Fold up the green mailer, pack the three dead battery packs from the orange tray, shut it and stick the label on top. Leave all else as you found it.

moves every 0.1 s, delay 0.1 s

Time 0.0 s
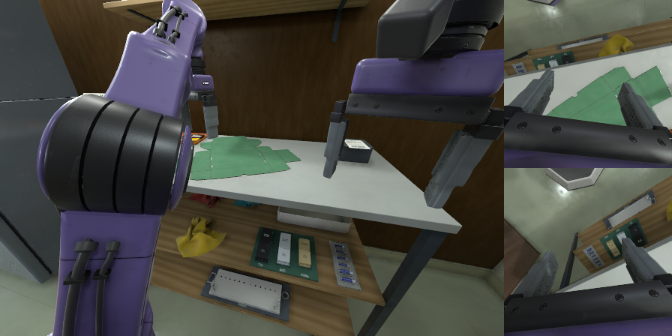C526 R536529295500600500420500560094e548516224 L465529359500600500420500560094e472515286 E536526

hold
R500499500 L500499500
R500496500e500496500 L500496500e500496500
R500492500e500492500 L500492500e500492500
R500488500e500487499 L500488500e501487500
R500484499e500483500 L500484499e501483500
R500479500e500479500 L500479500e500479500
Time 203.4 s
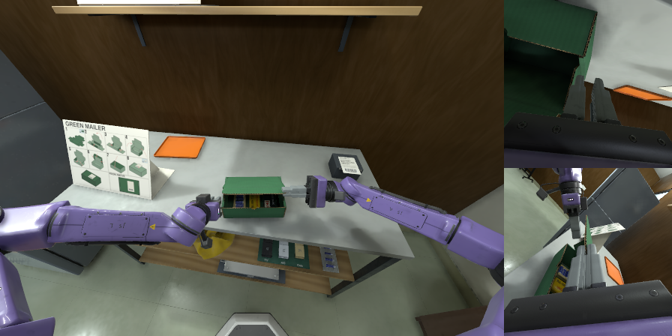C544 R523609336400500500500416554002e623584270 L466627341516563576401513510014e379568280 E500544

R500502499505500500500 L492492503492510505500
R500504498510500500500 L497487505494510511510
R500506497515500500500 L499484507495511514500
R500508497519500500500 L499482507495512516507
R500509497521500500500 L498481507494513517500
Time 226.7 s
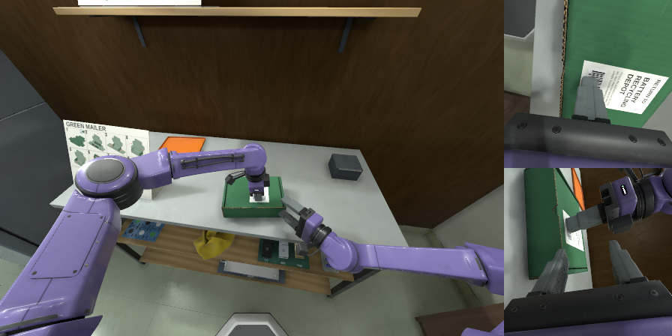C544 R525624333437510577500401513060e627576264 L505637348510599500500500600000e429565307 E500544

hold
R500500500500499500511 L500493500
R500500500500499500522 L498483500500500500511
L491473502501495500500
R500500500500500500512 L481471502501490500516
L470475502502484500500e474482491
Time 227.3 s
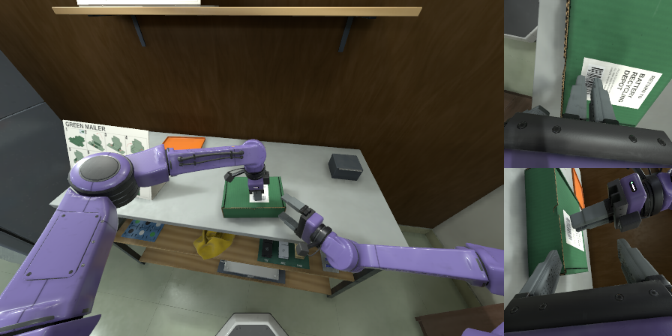C544 R524624333436510576500401513082e627576263 L504632348510599501499499600011e427562306 E500544

R500500500 L464480503502481501516e471484489
L461484503502480501500e471485488
L461484503502479501516e472484486
L461484503502479502500e473484485
L460484503502479502516e475485484
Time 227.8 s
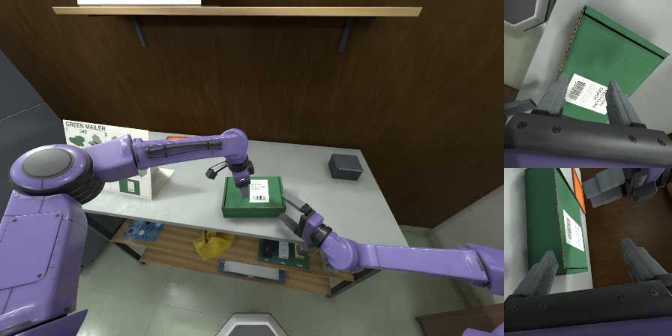C544 R525624333436510576500401513094e627576263 L489623349508599507471496596058e415554301 E500544

L460485503502479502500e477486484
L460485503502479501513e477487483
L462485502502480501500e479488483
L465486502501482501507e482490485
L472489501501485501500e487493488
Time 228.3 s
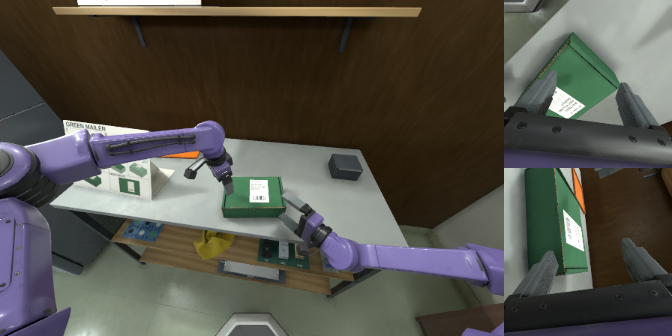C544 R525624333436510576500401513094e627576263 L471616351503599513441492581087e403548294 E500544

L479492501501489501500
R500500500 L489496501
L495498501500498501500
L499500500
hold
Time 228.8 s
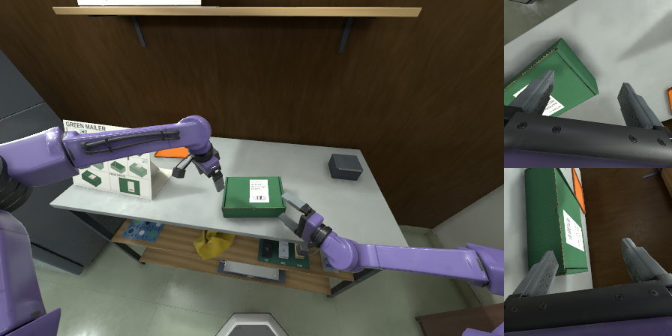C544 R525624333436510576500401513094e627576263 L463613352500599514430490570094e399546290 E500544

hold
hold
hold
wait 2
R511497500
R522493501
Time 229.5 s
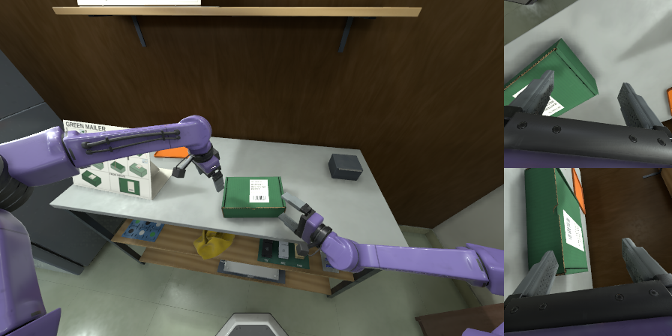C544 R525624333436510576500401513094e627576263 L463613351500599514430490571094e399546290 E500544

R538487502
R547485502500500501500
R549486503
R546490504e502518442
R540493505e499507461
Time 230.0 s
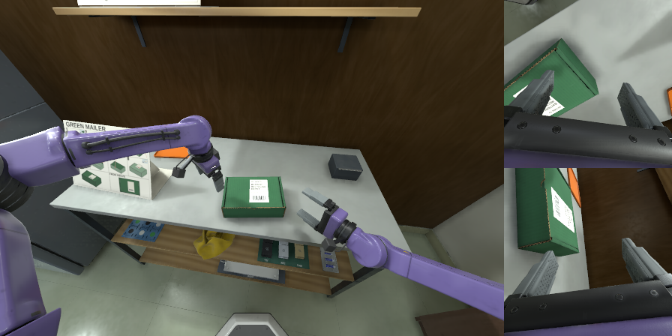C544 R542619334436510576501401513094e632582239 L463613352500599514430490571094e399546290 E500544

R534495505
R525497503500500499500
hold
R505499500
hold
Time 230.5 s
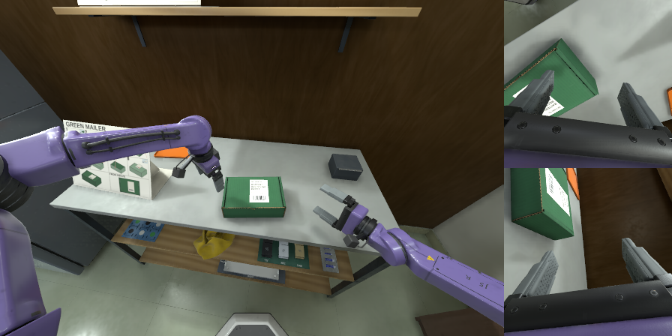C544 R555617335436510576500401513094e632582226 L463613352500599514430490571094e399546290 E500544

L500500500
hold
hold
hold
hold
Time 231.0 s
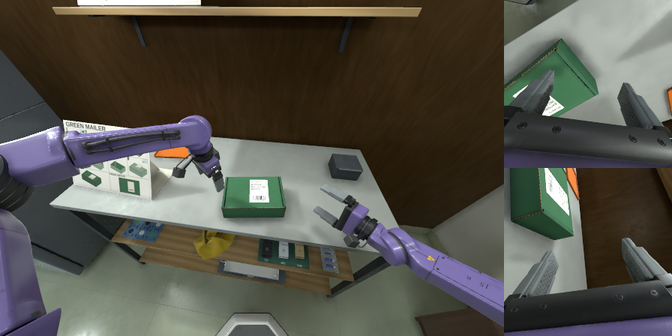C544 R555617335436510576500401513094e632582226 L463613351500599514430490571094e399546290 E500544

hold
hold
hold
hold
hold
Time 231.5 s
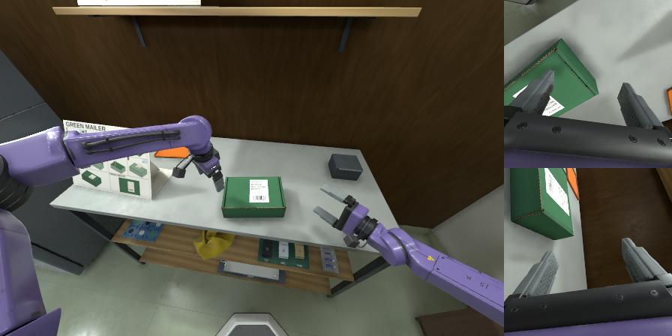C544 R555617335436510576500401513094e632582226 L463613351500599514430490571094e399546290 E500544

done
